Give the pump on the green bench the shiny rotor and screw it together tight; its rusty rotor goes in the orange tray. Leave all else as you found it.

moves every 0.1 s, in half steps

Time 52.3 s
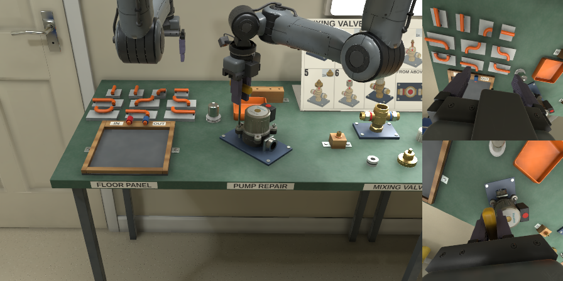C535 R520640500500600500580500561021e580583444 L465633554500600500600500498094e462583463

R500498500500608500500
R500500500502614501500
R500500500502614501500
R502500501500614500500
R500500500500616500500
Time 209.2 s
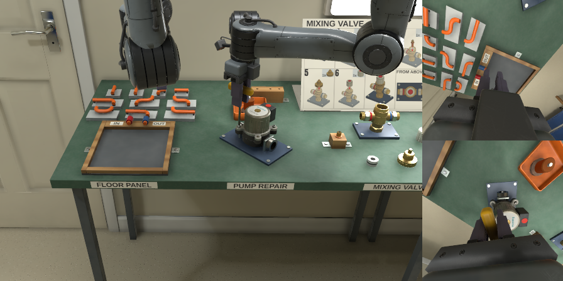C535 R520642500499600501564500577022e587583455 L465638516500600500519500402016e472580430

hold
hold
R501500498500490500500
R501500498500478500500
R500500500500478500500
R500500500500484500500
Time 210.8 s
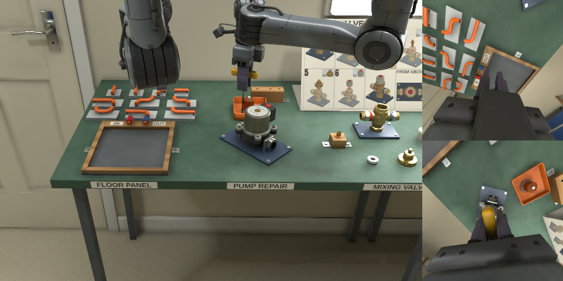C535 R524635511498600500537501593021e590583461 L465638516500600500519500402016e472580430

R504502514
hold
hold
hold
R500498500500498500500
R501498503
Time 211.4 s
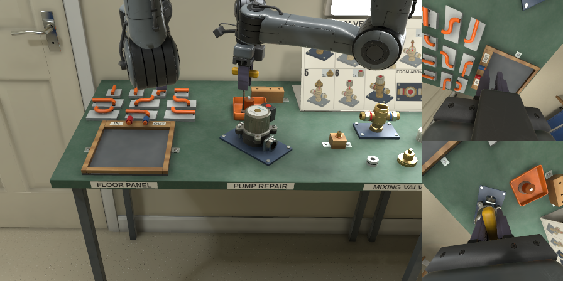C535 R524635512498600500535501594021e589583461 L465638516500600500519500402016e472580430

R502500508
R505502521
R506502535500498500500e487502495
R509502550500494500500e481502497
R516502563503494499500e474500502
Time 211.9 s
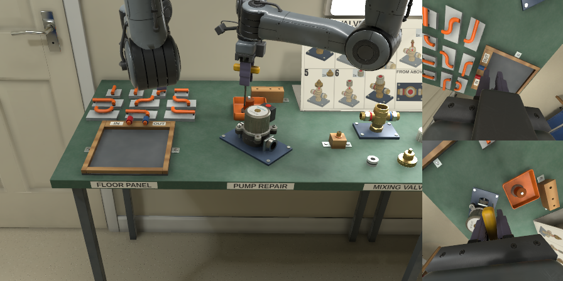C535 R526636521499600500532501595021e586583460 L465638516500600500519500402016e473581430

R520502577502494501500e468498508
R526504590500492500500e464496517
R531504599500488500500e464494528
R534504601503486499500e467490536
R536506597503486499500e473488542
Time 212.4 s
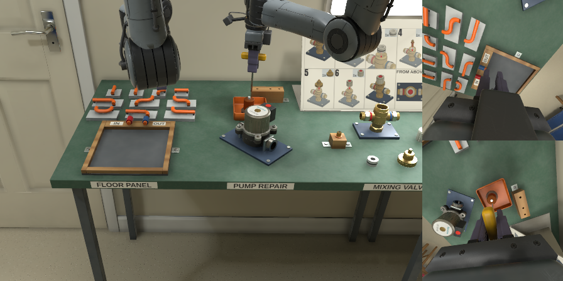C535 R534637546499600500523500597021e577581466 L465638516500600500519500402016e472580430

R535508587500486500500e480486546
R530510575500486500500e487486545
R523512563502484501500e492486544
R514514549502484501500e497486539
R509512534500484500500e502488533
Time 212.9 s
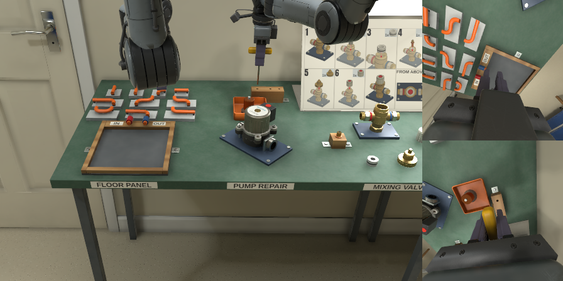C535 R540641564499600500509500600021e573577479 L465638516500600500519500402016e472580430

R505510523500486500500e504490527
R500508516500490500500e503492520
R500506509502494501500
R498502504
hold
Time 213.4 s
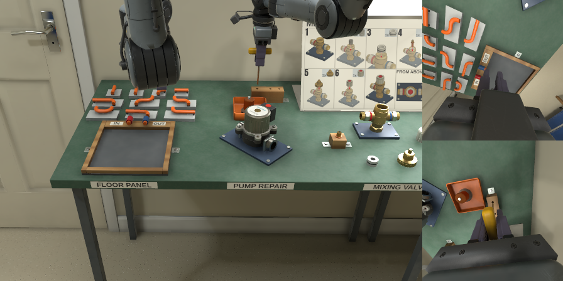C535 R540642567498600500502500600021e574576483 L465638516500600500519500402016e473580430

hold
hold
R500514500498500499500
R502526501
R502524501
R500518500
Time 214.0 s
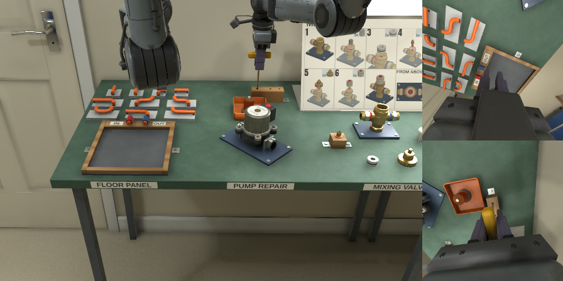C535 R540646567499600499502501600021e573575485 L465638516500600500519500402016e473580430

R500520500
R500522500
R500530500
R500536500
R500534500
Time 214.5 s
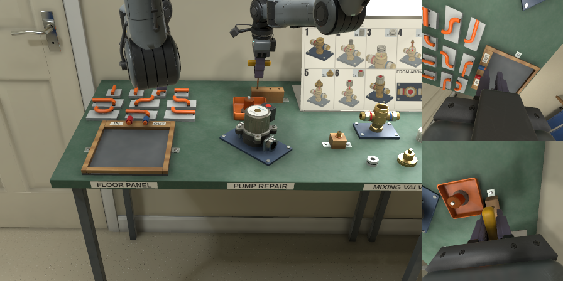C535 R540654567499600499502501600021e573574487 L465638516500600500519500402016e472580430

R500526500
R500514500
hold
hold
R500500500500500500536
hold
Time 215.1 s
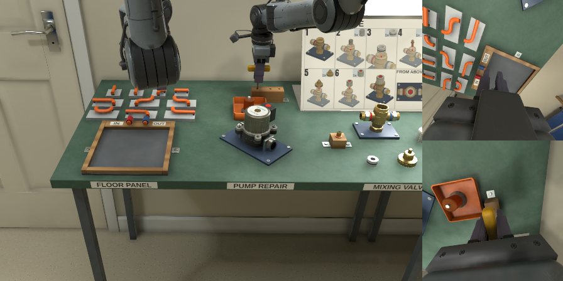C535 R540658567499600500502500600021e573573488 L465638516500600500519500402016e473580430

hold
R500500500
hold
hold
R500498500
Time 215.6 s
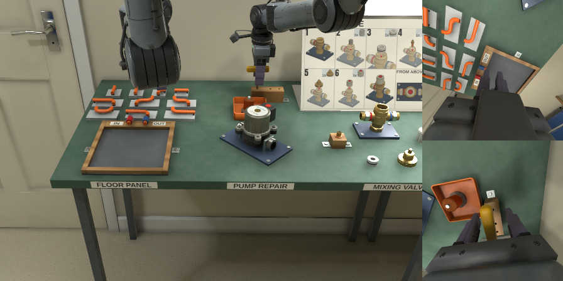C535 R540658567499600500502500600057e573573488 L465638516500600500519500402016e473580430

R500484500
R500466500
R500446500
R501436498501500498500
R504440493
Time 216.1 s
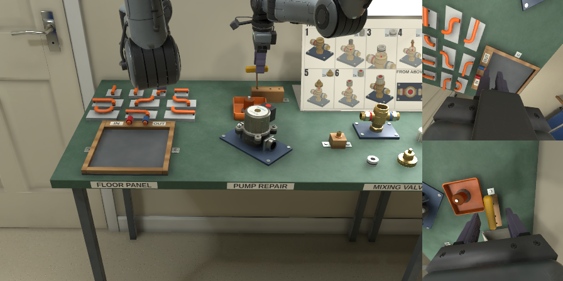C535 R540645567499600500502500600057e574575484 L465638516500600500519500402016e473580430

R506452485
R508468468498500499500
R511482454
R515492442
R516494441
